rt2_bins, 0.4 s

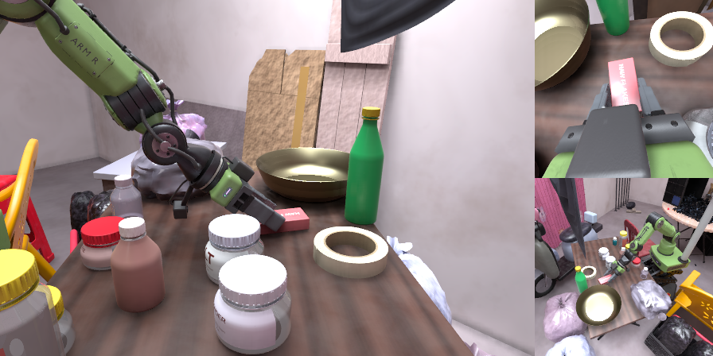R 592 159 729, 75 16 -64, 22 -98 0, 49. Camera 567 -435 1014, 3 94 -34, 100 -3 1

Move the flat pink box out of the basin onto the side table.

0 128 128 127 128 128 128 71
